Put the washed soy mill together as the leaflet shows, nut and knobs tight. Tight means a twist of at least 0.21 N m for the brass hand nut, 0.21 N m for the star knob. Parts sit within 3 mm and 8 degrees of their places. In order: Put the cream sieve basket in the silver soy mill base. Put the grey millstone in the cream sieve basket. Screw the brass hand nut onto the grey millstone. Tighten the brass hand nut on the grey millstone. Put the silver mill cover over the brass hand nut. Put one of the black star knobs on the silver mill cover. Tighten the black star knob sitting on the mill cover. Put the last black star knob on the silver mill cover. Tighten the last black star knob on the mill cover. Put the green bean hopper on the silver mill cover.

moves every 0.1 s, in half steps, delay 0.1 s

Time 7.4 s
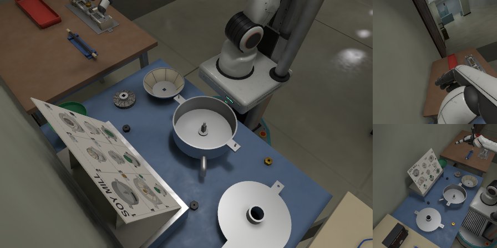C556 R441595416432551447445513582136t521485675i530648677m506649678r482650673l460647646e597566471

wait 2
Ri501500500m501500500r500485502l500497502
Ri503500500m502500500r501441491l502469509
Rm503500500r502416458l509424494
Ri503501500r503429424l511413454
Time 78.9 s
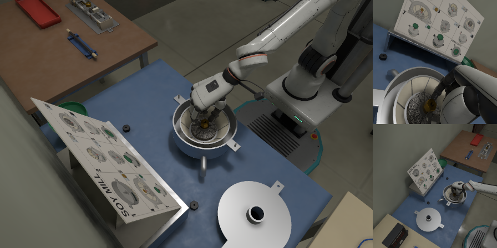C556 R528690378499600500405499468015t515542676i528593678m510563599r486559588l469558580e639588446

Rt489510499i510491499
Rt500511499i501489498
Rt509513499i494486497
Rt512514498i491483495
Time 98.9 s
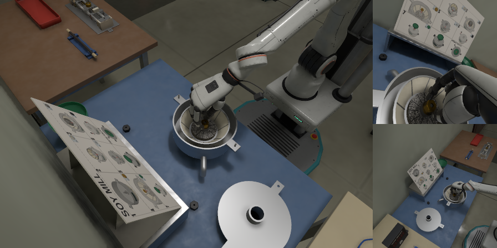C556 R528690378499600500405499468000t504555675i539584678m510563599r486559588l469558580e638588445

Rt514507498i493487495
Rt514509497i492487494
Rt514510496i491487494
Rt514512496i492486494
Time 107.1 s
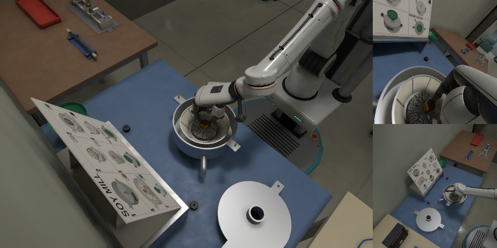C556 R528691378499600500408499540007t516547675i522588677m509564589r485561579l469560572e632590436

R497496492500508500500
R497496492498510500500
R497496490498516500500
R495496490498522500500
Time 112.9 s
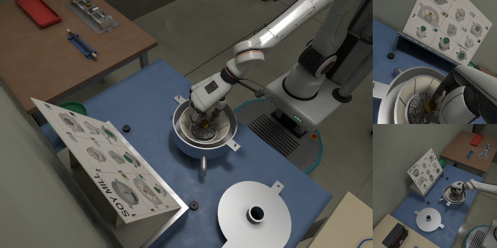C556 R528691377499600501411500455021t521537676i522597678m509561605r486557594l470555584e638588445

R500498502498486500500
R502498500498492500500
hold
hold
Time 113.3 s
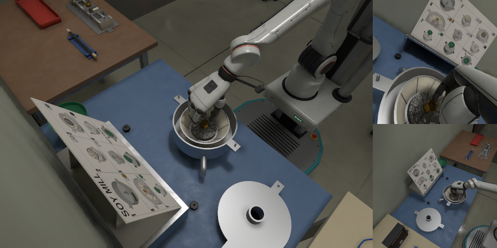C556 R528690377499600500415499447021t521537676i522597678m509561605r486557594l470555584e637588446

R500500502
Rt500502500i499498500
R500500502500502500500t500507500i500493500
R502498502t500511500i500488500
R502498502500504500500t500511500i501488500
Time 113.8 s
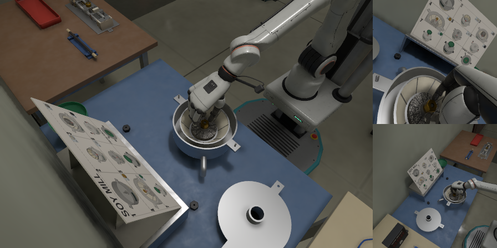C556 R528691377499600500415499448015t521541676i522593678m509561605r486557594l470555584e637588446

R502498500500504500500t500504499i500494498m500501499r500500499
R502500500500504500500t502514495i503484494m500500496r500501496l501501497
R502500502500506500500t503524491i504475490m500500495r500500496l501501496
R502498502500514500500t503525491i504475490m500500495r500500496
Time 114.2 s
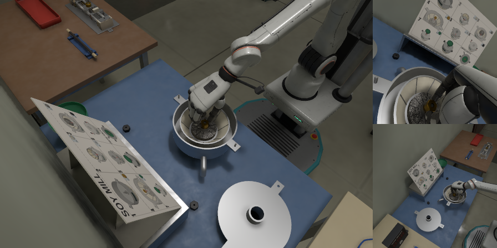C556 R528691377499600500413499450010t521544676i522590678m509562603r486557591l470556583e637588446

R502498500500520500500t503527491i505472490m500500495r500500496l501501496
R504498498500522500500m500500496r500500496
R504496500500524500500m500500496r500501496l501501497
R502496498500526500500m500500496r500501496l500501497
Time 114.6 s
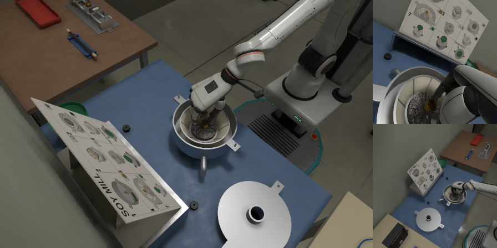C556 R528691378500600499407499464009t519545676i523589678m509562597r486557586l470557578e638588445

R502498498502526500500
R502498498502524500500t508526491m500500496r499501496l500501497
R502496500500524500500m500500496l500501497
R502496500500526500500t511526491i502473490m500501496r499501497
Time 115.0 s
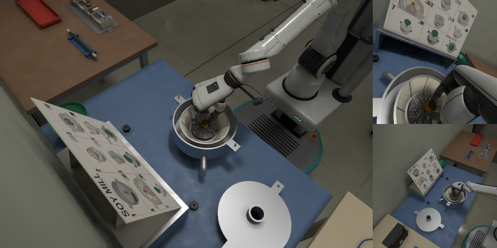C556 R528691378499600500402499482008t516545675i524589678m509562592r486558582l470558575e638588444

R502496498500526500500
R502496498500526500500t512526492m500502499r500502499l500501499
R502496498502526500500
R502496496502520500500
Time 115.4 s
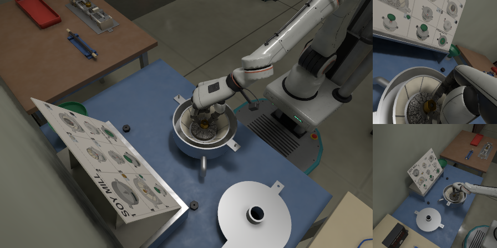C556 R528691378499600499400499501009t516546675i522588677m509564589r486559580l469559573e637588443

R501496492500512500500t512526491i504475491r499502499
R501496492500510500500
R501496492500508500500
R501496492500508500500
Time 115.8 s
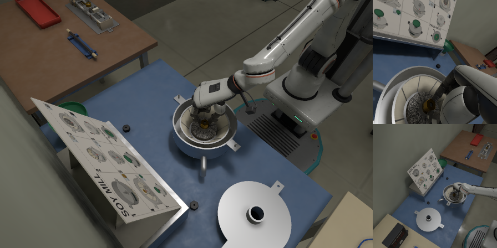C556 R528691379500600500401500511008t517547675i522588677m509564589r485561579l469560572e636588441

R499496492498510500500
R499496492498514500500
R499496490500520500500t514526491
R501496490500518500500
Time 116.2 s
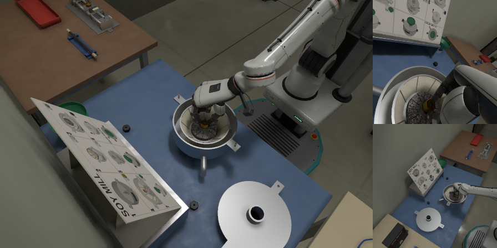C556 R528691379500600500402500519008t517547675i522587677m509564589r485561579l469560572e635589440

R499496490498512500500
R499496492498510502500
R499496490500510502500t516526491i504476492
R499496490500510500500
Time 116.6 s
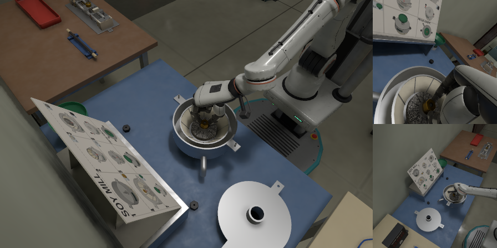C556 R528691379499600500404499528007t516547675i522587677m509564589r485561579l469560572e633589438

R499496490500508500500
R499496492498508500500
R499496492498508500500t517526491
R499496492500510500500
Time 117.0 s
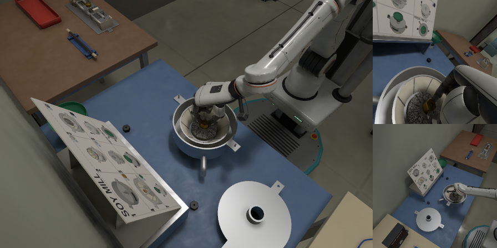C556 R528691378500600500406500534008t516546675i522588678m509564589r485561579l469560572e632590437

R499496492500510500500
R499496492498510500500
R497496492498510500500
R495496490498514500500t506524492i505474491
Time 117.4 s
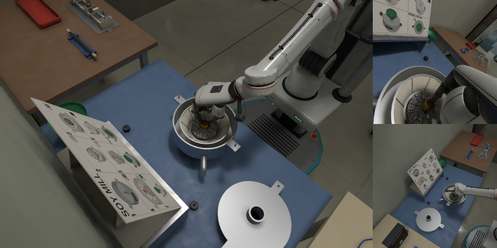C556 R529691379500600500409500541007t518547675i522587677m509564589r485561579l469560572e631590436

R495496488500520502500
R495496488500514502500
hold
R497496490498500500500
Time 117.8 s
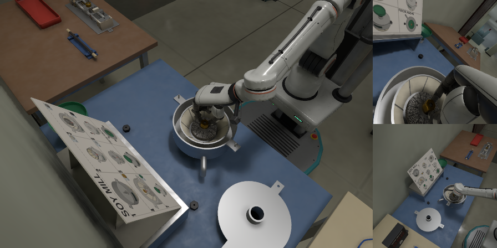C556 R529691379500600500414499550006t515547675i523586678m509564589r485561579l469560572e630591433

hold
R500500500500500500500
hold
hold
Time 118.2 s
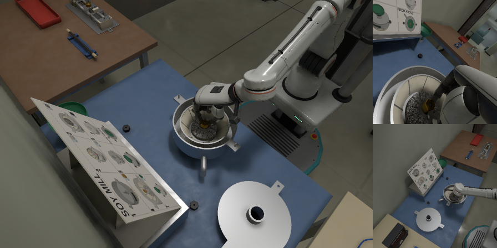C556 R529691379500600501414499551006t516548675i524585678m509564589r485561579l469560572e629591433

hold
R500500500500500500500
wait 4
R497496490498494500500t504512497i501489496
R493494484498490500500t499500500i499500500r501500500l499500500
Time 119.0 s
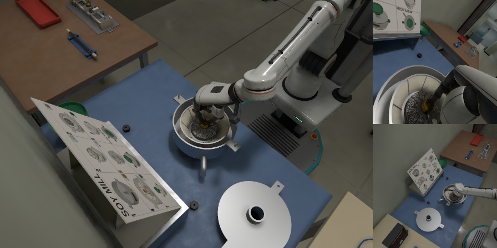C556 R529691380500600501414499551005t516548675i524584677m509564589r485561579l469560572e630591433

Rt500499500i500501500
R497494488498496502500t502499500i501500500
Rt504499500i501499499
R500498498t504499500i501499499r499500500l501500500
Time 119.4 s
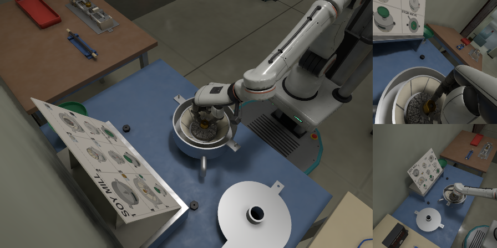C556 R528691378500600500412499547011t513544675i523589678m509564589r486561579l467560572e630591434

Rt506493500i500506499m500497504r499500504l501500502
Rt507492501i498508500m500499508r499498505l502497505
Rt507492501i497508500m500499508r500497510l502496509
Rt502497501i498503500m500500509r500499506l501498505
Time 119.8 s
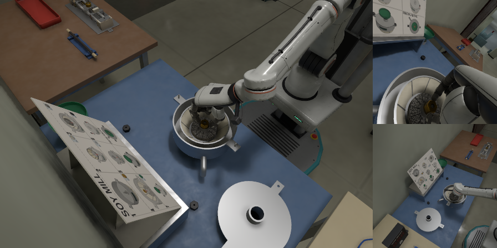C556 R528691377499600500412499547021t520537676i522596678m509562595r485560584l469558576e630591434

Rm499499508r500501505
Rt499501500i500499500m500498505r500500503l500500502
Rt500501500m500500503r500500503
Rm500501502
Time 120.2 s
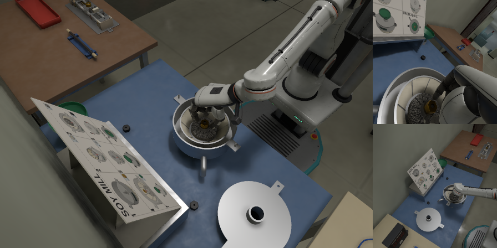C556 R528691377499600500412499547023t521535677i521598678m509561603r486559590l469557580e630591434

Rr500499502l501500502
R500494502l501500502
R500482502500496500500
R502472502500490500500r500499501l501499501
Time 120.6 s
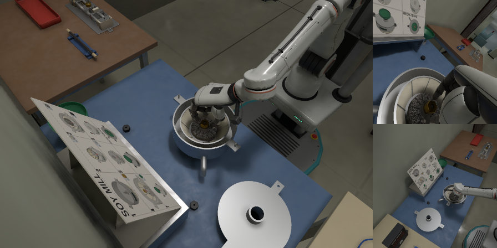C556 R528690377499600500412499547023t521536677i521598678m509562605r486558593l469556584e630591434

R502476502500478500500m500500501
R500486502500468500500
R500492502498464500500
R502490502498464500500
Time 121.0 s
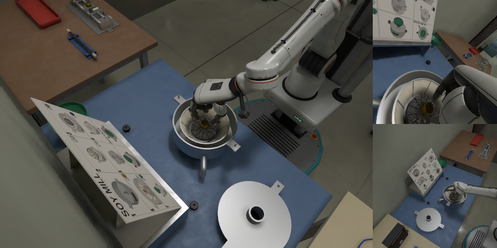C556 R528686377500600500403500526023t521536677i521598678m509562605r486557594l470555584e634589439

R502488504498464500500
R500488504498462502500
R500490502498462502500
R502490502500464500500
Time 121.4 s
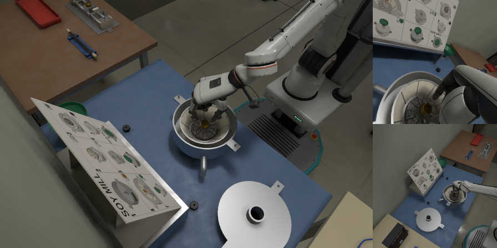C556 R528684377500600500400500502023t521536677i521598678m509562605r486557594l470555584e637588443

R500490502500464500500
R500490504498464500500
R502490504498464500500
R502490502498464500500
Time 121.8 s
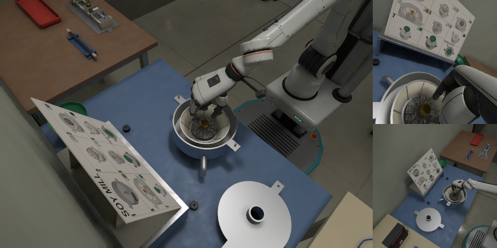C556 R528682378500600501403500474023t521536677i521598678m509562605r486557594l470555584e640587446

R500492502498466500500
R500492502498468500500
R500490502498468500500
R500490502498468500500
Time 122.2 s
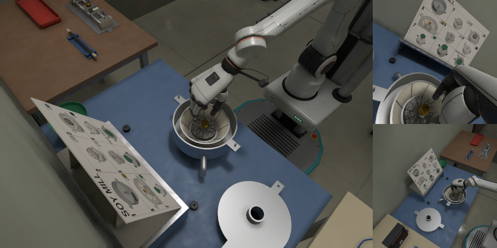C556 R528681378499600501415500447023t521536677i521598678m509562605r486557594l470555584e640587447

R500492502498470498500
R500494502498472498500
R500494500498480500500
R502496500498488500500
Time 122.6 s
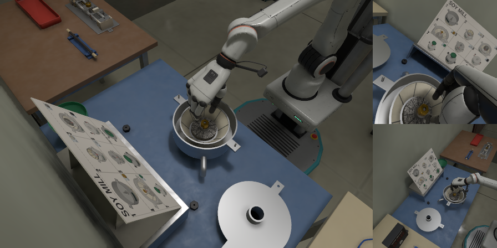C556 R528679378499600500427500432023t521536677i521598678m509562605r486557594l470555584e639587447

R502498502498494500500
hold
hold
R502498500
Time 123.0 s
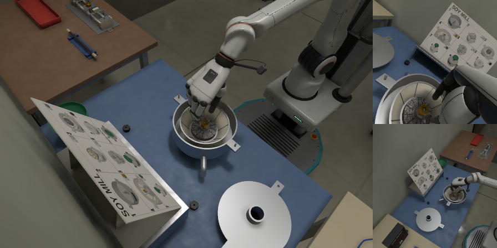C556 R528679378499600500429499429023t521536677i521598678m509562605r486557594l470555584e638588447

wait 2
Rt500499500i500502501m500500501
Rt500488503i500514503m499501516
Rt499470503i503527503m497513545
Rt500461500i508540499m496559566
Rt501463497i509531498m497574553
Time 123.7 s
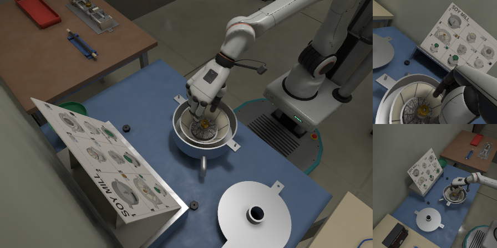C556 R528679378499600499429499429043t521523679i522613681m508562625r486557594l470555584e638588447

Rt501476496i509518498m502563525
Rt500488497i505510498m504532503
Rm503518500
hold
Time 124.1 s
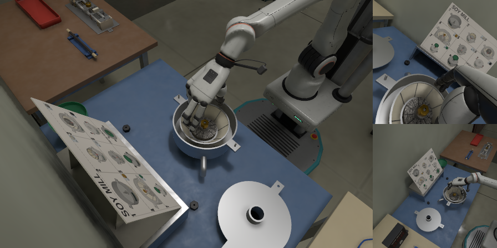C556 R528679378499600499429499429135t522485676i533645678m508639678r486557594l470555584e638588447

Rt500505501i500495500m501491500
Rt500512501i500488501m500488500
Rt500516501i500486501m500489500
Rt500513500i501488500m500491500
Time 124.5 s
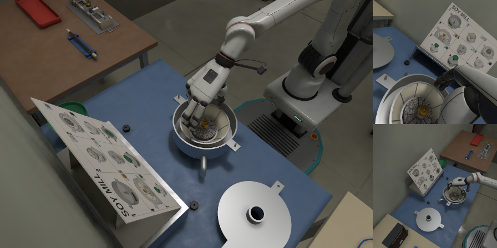C556 R528679378499600499429499429123t522493677i533639678m509637678r486557594l470555584e638588447

Rt500512500i500489500m500488500
Rt500513500i500489500m500488500
Rt500514500i500488500m500488500
Rt500512500i500488500m500488500
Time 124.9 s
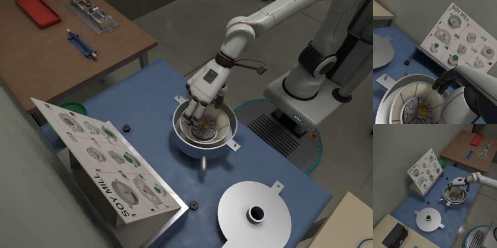C556 R528679378499600499429499429096t522508677i533626678m509625678r486557594l470555584e638588447

Rt500510500i500488500m500488500
Rt500510500i500488500m500488500
Rt500509500i500488500m500488500
Rt500509500i500488500m500488500
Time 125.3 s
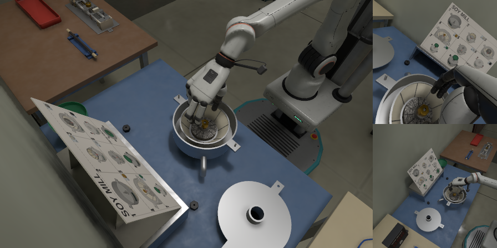C556 R528679378499600499429499429067t522522677i533610678m509610678r486557594l470555584e638588447

Rt500509500i500490500m500494500
Rt500509500i500495500m500495500
Rt500501500
Rt501508498i500494498m500492498r500500497l500501498
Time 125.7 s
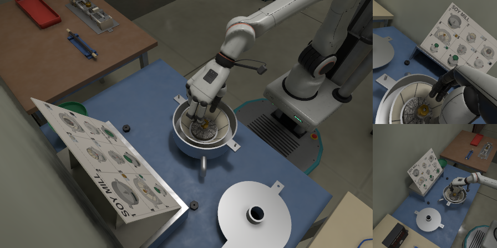C556 R528679378499600499429499429044t522533677i534597678m509600678r486557594l470555584e638588447

Rt500502500i500499500m500498500r500500501l500501500
Rt500505499i500497499m500498499r500500499
Rt499497501i500502501m500502501r500500502l500500502
Rt500501500i500499500m500499500r500501500l501500500
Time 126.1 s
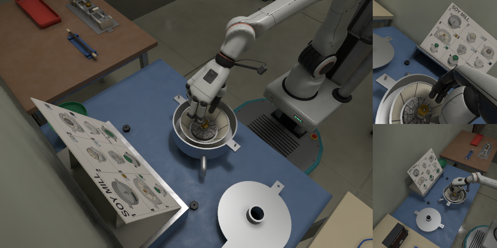C556 R528679378499600499429499429037t522537676i534595678m509595677r486557594l469556585e638588447

Rt500507499i500497500m500497499r500501497l501500497
Rt500500501i500501500m500501500r500499500l501500500
Rr500499501
hold
Rt500498500l500500501
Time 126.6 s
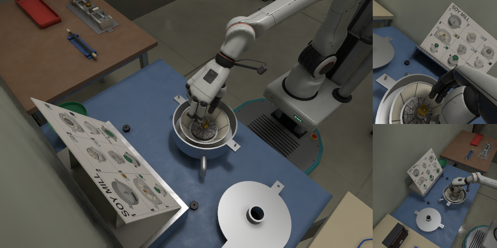C556 R528679378499600499429499429035t521538677i534595678m509595677r486557593l470556584e638588447

R500504502
R502514502
R502524502
R502526500
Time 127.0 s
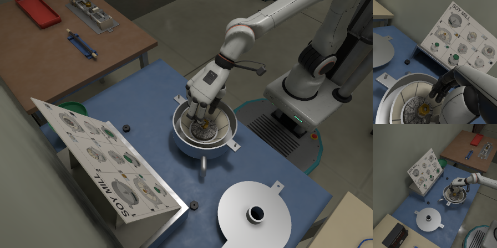C556 R528681378499600499429499429038t521536677i534596678m509596677r486557594l470556585e638588447

R500526500
R500526500
R502526502
R502524502500500500500
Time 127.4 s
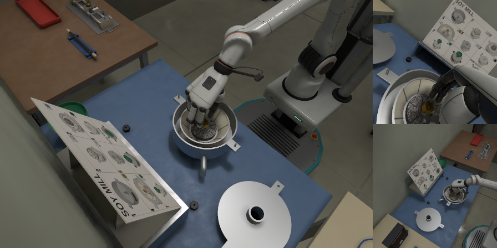C556 R528688377499600500429499429038t521536677i534596678m509596677r486557594l470556585e635588446

R502518502
hold
hold
hold
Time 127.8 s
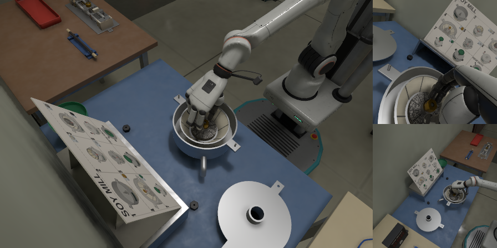C556 R528691378499600500429499429038t521536677i534596678m509596677r486557594l470556585e635588446

R500500500500502500500t500506500i500496500m500496500
Rt500511500i500490500m500490500
R500498500500504500500t500512500i500489500m500489500
R502498502500504500500t500511500i500488500m500489500
R502498502500504500500t501505498i499499499m500501499r500500499l500500499
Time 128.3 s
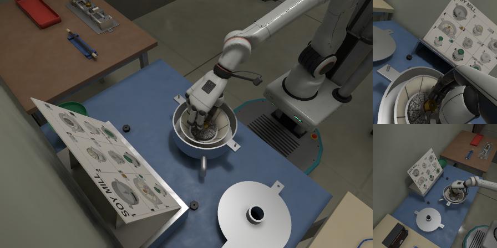C556 R528691377500600500428499431024t521543677i534589678m509588678r486557594l470556585e635588446

R502500500500508500500t502516494i498494497m500497497r500501496l500500497
R502500500500514500500t503526490i497489495m499493495r500500496l501500496
R500498500500520500500t503527490i498487495m499490495r500500496l501501496
R500496500500522500500t504527491i498485496m499489496r500500496l501501496
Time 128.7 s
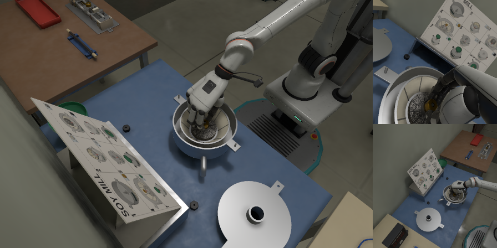C556 R528691378500600500424500436021t520546676i534589678m509587677r486557591l470556582e636588446

R500496500500524500500i498485496m500489496r500500496
R500496502502526502500t506527491r500501496l501501497
R500496500502526502500t507527491i497486495r500501496l500501497
R500496500500524500500t508524492i496488495m500491496r500501496l500501497
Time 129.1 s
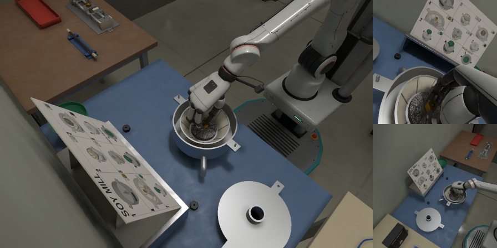C556 R528691377500600500412499453019t518547676i535588678m508586677r486557585l470557577e638588446

R500496502500524500500t509520494i497490496m500493497r499501496l500501497
R500496502502526500500t510523493i497488496m500492497r499501497l500501497
R500496500502526500500t511525492i497485496m500492497r499502498
R500496498500526500500t510527491i497484495m500492497r500502498l500501498
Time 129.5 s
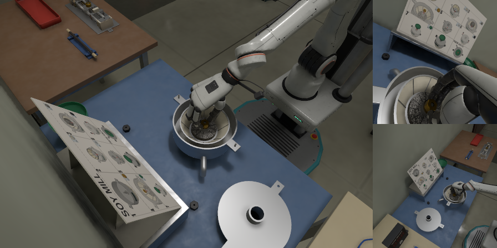C556 R528691378500600499406500467018t517547676i535589678m508584676r486558581l469559574e638588445

R500496498500526500500t511527491
R500496498502526500500t512527491r500502499
R500496496502526500500t513527491i496485495
R500496496500524500500
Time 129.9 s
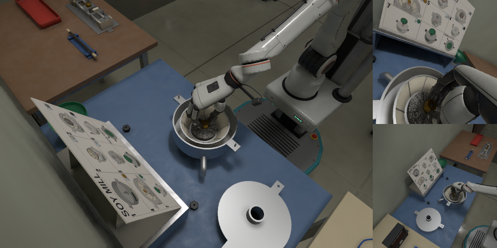C556 R528691378500600500401500488016t516548676i535588678m509582675r486561579l469560572e637588444

R500496496500524500500t515527491i496484495m500495498
R500496496500526500500
R500496494500526500500t517527490i497483494m500498499
R501496492500526500500
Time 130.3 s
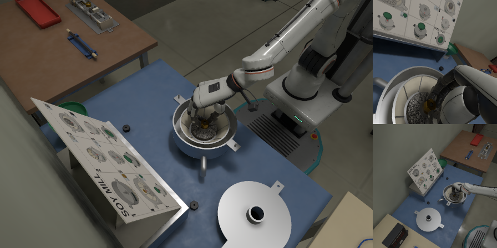C556 R528691378499600499400499504015t515548675i534588678m509580675r486561579l469560572e636588442

R499496492502524500500
R499496492500518500500t519526491
R499496492500512500500
R499496492500510498500t521526491i497483494
